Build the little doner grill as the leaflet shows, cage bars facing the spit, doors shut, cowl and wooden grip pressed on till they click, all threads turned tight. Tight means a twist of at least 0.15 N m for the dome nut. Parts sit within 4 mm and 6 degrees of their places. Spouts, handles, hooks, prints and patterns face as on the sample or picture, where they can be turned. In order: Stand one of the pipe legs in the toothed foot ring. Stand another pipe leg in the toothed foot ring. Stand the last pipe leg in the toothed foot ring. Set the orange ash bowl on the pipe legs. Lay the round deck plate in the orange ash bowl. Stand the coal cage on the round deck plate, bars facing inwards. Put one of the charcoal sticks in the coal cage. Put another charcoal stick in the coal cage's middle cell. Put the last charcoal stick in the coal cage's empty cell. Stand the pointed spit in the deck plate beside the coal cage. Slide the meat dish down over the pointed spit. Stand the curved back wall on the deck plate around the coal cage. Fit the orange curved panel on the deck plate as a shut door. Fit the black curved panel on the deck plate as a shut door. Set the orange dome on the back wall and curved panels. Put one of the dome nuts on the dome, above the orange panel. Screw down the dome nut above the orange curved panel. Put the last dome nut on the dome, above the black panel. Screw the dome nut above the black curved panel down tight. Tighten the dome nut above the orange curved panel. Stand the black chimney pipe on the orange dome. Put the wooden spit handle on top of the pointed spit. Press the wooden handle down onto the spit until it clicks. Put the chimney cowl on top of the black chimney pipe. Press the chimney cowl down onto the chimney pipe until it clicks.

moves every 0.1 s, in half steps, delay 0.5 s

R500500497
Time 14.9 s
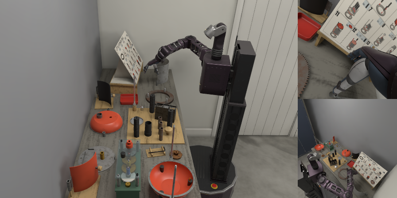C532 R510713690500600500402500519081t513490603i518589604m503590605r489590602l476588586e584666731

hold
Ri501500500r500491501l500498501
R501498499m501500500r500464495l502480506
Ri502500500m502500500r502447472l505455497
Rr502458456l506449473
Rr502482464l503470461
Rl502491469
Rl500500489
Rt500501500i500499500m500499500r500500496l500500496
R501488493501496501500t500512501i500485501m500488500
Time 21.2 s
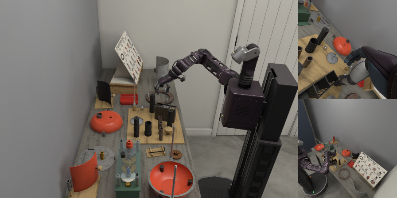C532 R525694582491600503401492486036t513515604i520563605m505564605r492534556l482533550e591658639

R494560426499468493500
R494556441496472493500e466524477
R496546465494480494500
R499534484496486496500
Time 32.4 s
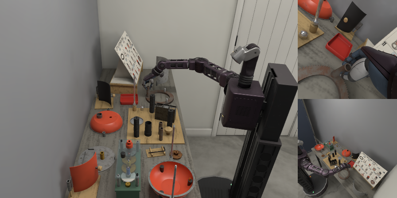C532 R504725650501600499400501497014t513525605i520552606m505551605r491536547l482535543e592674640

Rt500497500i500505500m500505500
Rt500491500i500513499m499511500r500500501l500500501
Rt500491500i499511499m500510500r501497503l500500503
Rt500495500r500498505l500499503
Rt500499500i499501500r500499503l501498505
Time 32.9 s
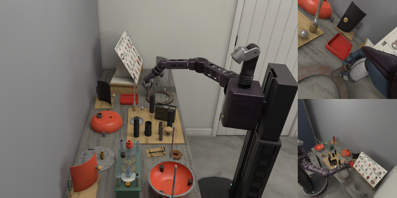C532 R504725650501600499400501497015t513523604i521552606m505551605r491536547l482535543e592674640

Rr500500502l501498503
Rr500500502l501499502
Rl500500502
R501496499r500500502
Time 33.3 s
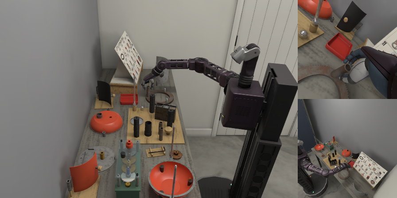C532 R504725650501600499400501497033t513516605i520562605m504561605r491535548l481535544e592674640

Rr500500502
hold
Rr500500501
hold
hold
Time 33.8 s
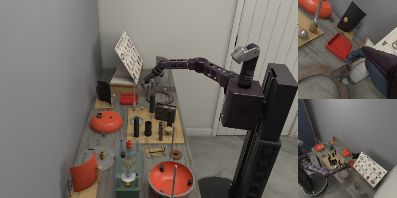C532 R504725650501600499400501497036t513515605i520564605m505563605r492534553l482533549e592674640

R501488496
R501476496
R503458497
R501446496500498500500
R500438489503492500500
R499436473506484500500e497468497
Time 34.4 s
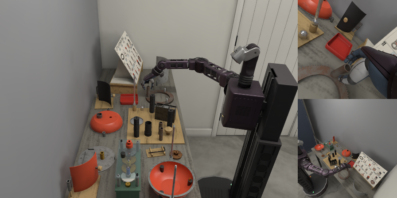C532 R504725650501600499400501497036t513515605i520564605m505563605r492533555l482533550e592674640

R498444442506482500500
R500456412506484500500
R504470391503486500500
R510482385501486499500
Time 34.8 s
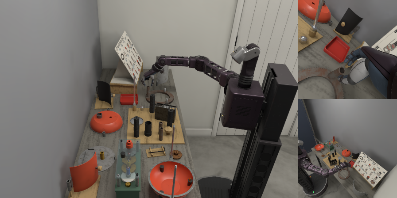C532 R504716650501600499400501496036t513515605i520564605m505563605r492533555l482533550e592672640

R515490383500486500500
R517494381500488500500e497490497
R520498384500488500500e492486494
R521500383500486500500
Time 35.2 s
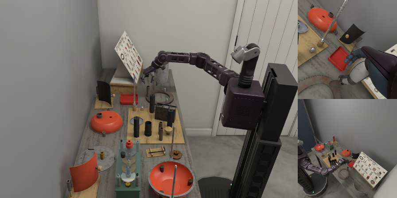C532 R504706637501600503401501484036t513515605i520564605m505563605r492533555l482533550e592666640

R520502384497486500500
R521504383497486500500
R524508385497486500500
R525510387499488499500
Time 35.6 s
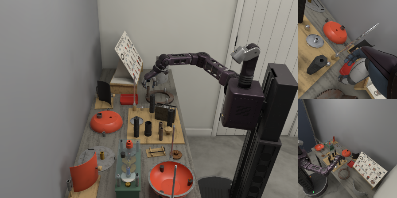C532 R506704614501600504403501476036t513515605i520564605m505563605r492533555l482533550e592665640

R528514387499486499500e459498473
R529516385497486500500e455494466
R531520387497486500500
R531524392497486500500
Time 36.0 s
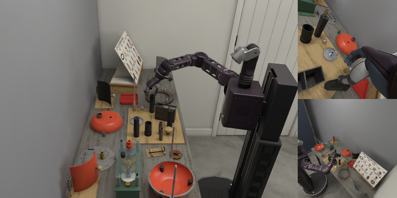C532 R510705591500600503406501466036t513515605i520564605m505563605r492533555l482533550e587663637

R531526401497486500500
R529528411497486500500
R521526436497490500500
R515522459497492500500
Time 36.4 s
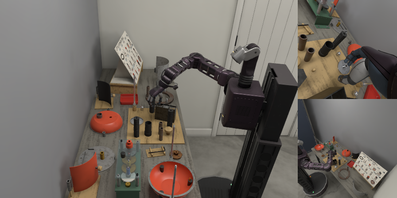C532 R516708568500600502409501458036t513515605i520564605m505563605r492533555l482533550e579663632

R508512480
R504504493
hold
hold
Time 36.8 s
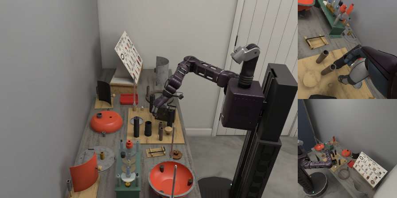C532 R522713549500600501414500449036t513515605i520564605m505563605r492533555l482533550e569665624

hold
hold
hold
R499500499
hold
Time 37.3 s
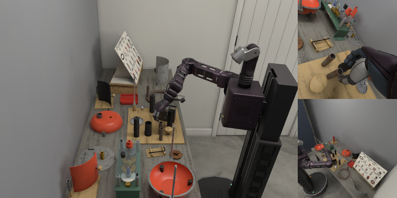C532 R523716546500600500415500447036t513515605i520564605m505563605r492533555l482533550e567667621

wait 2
R501512499
R503526500
R503536500503500500500
R501538499
R500534497
R501528499e500510500
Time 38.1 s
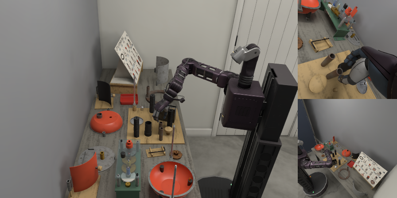C532 R523716546500600500415500447036t513515605i520564605m505563605r492533555l482533550e567668621

R503516497
R503506497
hold
hold
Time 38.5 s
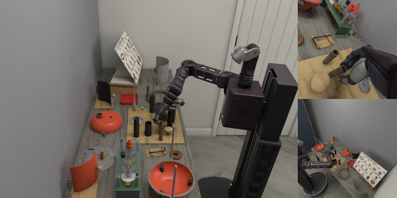C532 R523722546500600501415501447036t513515605i520564605m505563605r492533555l482533550e567671621

Rt500506500i500495500m501495500
hold
Rt500505500i500495500m500495500
Rt500505500i500495500m500495500
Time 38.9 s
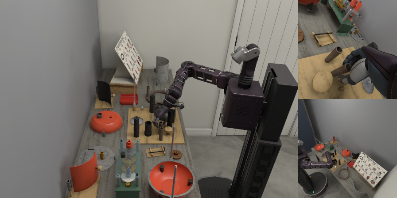C532 R523726546500600501415501447036t513515605i520564605m505563605r492533555l482533550e567673621

Rt500505500i500495500m500495500
Rt500505500i500495500m500495500
Rt500505500i500495500m500495500
Rt500501500i500499500m500499500
Rt500506498i500498499m500498499
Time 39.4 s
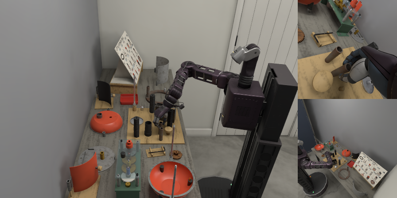C532 R523726546500600501415501447026t513520605i519559605m506558605r492533555l482533550e567673621

Rt501511497i500496499m500497498r500500498l501500498
Rt501513496i499495498m499495497
Ri499494498r500500497
Rt501512496i499493498m500494498l500500498
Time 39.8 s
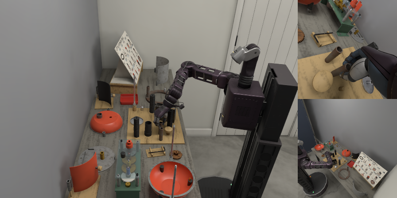C532 R523726546500600501415500447017t513524605i520554606m505553606r492533555l482533550e567673621

Ri499492498r500500498
Rr500500498l500500498
Rt501510498i499493498m500496499r500500498
R501490499t501508498i499494498m500497499r500500498l501501498
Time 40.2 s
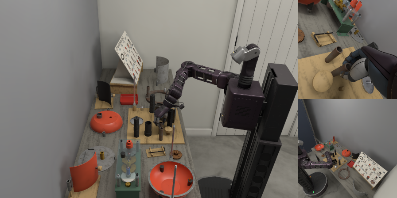C532 R523726546500600501415501447015t513526604i520554605m505553605r492533554l482533549e567673621

R500474497r500501498
R500462497l500501498
R500462497i499495499
R501472499t501511497r500501499
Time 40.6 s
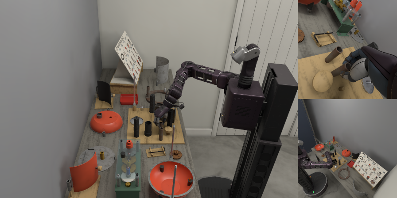C532 R523726546500600501415501447014t513526604i520553605m505552605r492533551l482533547e567673621

R501484499i498494498m500496498l500501499
Rt502513496i498493497m500495498r500501499
hold
Ri499493498r499501499
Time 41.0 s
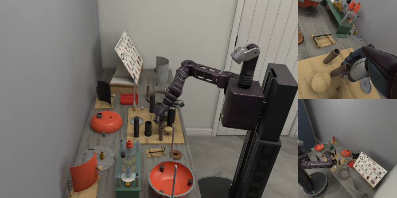C532 R523722546500600501415500447015t513525605i520553605m506552605r492534549l482534544e567671621

R501496499
R501484504
R501466513
R501448530500498500500
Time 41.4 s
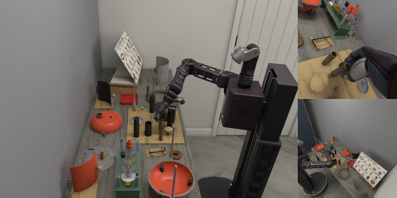C532 R523719546500600501415501447015t513525604i520553605m506552605r492535548l482535543e567668621

R504436547
R504432566
R507436581500498500500
R509446590e571478551
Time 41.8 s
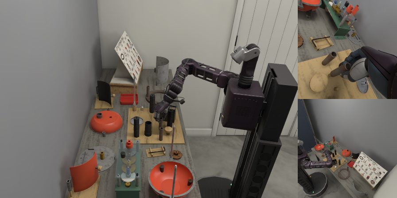C532 R523718546500600501415501447014t513526604i520554605m506552605r491536547l482535543e567668621

R513456595
R513468598
R514478602
R517490605
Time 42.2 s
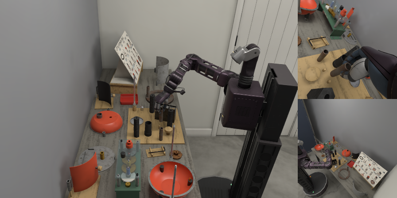C532 R523706556500600501415500447014t513526604i520554605m506552605r491536547l482535543e574662628

R519500603500500500500
R520508602
R521514600499500499500
R521522600
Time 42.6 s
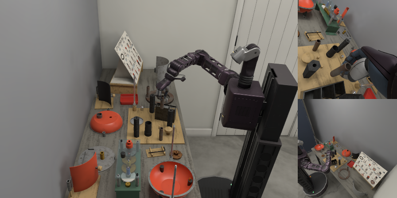C532 R525697575500600500416500446014t513526604i520554605m506552605r491536547l482535543e589660638

R521530600
R523538596
R523544590500500500500
R521548581
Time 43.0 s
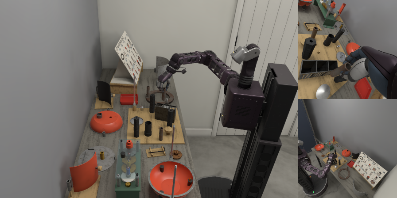C532 R529697597500600500416499446014t513526604i520554605m506552605r491536547l482535543e604664645

R519546566
R513538547
R507528527
R503516508
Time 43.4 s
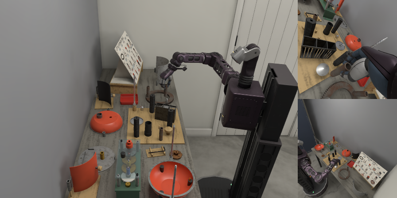C532 R533702617500600499416500446014t513526604i520554605m506552605r491536547l482535543e615668647

hold
R500498497
hold
Rt501511497i499491498
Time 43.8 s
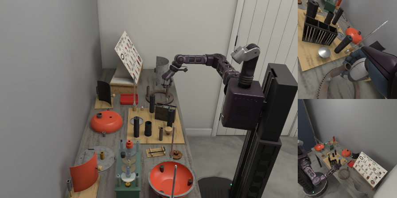C532 R537712632500600498416499446014t513526604i520554605m506552605r491536547l482535543e621670648

hold
hold
R501498496
hold
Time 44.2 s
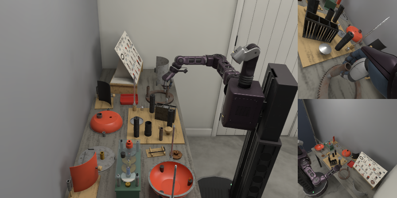C532 R537714633500600499416499446014t513526604i520554605m506552605r491536547l482535543e621671648

R500498497
hold
hold
hold
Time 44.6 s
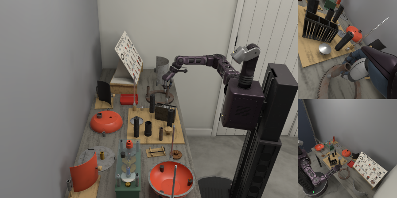C532 R537714633500600499416499446014t513525604i520553606m506552605r491536547l482535543e621671648

R500500497499500499500
R500502500
R500506500497500500500
R500508500497500500500
R501510499
R501510499
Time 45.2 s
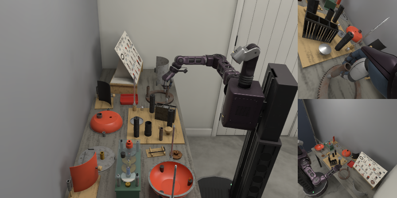C532 R537714633500600499416499446014t513525605i520553606m506552605r491536547l482535543e621671648

R500510497t502512496i498492497m499497499
R500510497
R500510497
R501508499
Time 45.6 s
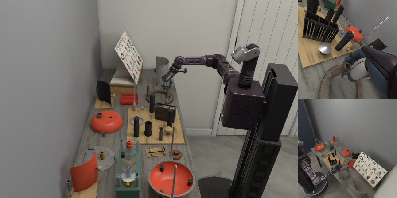C532 R537715633501600497416499446014t513525605i520553606m506552605r491536547l482535543e621671648

R501506499
hold
hold
hold
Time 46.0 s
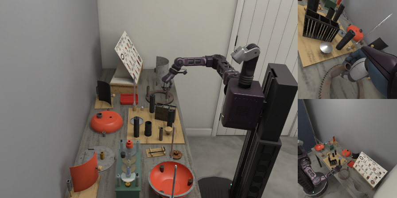C532 R537718633501600497416499446014t513526604i520553605m505552605r491536547l482535543e621672648

R501508499
R503518497
R503522497e503498503
R501518499e501496501
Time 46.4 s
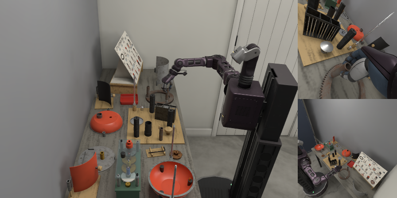C532 R537719633501600497416499446014t513526604i520553605m505552605r491536547l482535543e621672648

R500514497t501511497
R500512497
R501506499501500501500
hold
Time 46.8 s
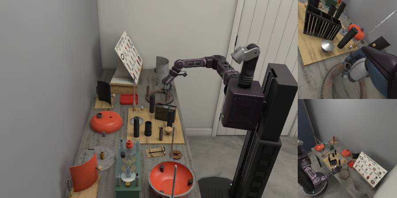C532 R538722633501600496416499446014t513526604i520554605m505552605r491536547l482535543e621672648

hold
hold
Rt500506499i499495499m500498500
Rt501500500i500499500m500499500
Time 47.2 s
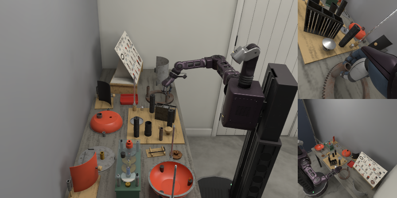C532 R538725633501600496416499446014t513526604i520553605m505552605r491536547l482535543e621672648

Rt500498500i500502500m500502500
Rt500496500i500504500m500504500
Rt500490500i500510500m500511500r500500501l500500501
R500498497m500511500r501497503l500498504
Rt500494500i500505500m500507500r500498505l500499503
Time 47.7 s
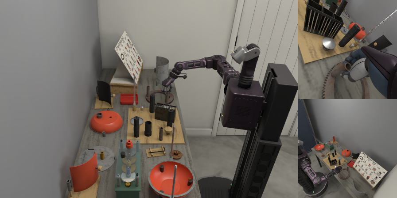C532 R538725633500600497416498446015t513526604i520554605m505552605r491536547l482535543e621672648

Rt500498500m500502500r500499503l501498504
Rr500500502l501499503
Rr500500502
hold
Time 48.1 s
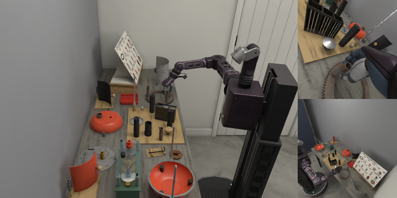C532 R538725633500600497416499446025t513521605i520559606m505557605r491536547l482535543e621672648

Rr500500502l500500501
R500498497r500500502l500500501
hold
hold
hold
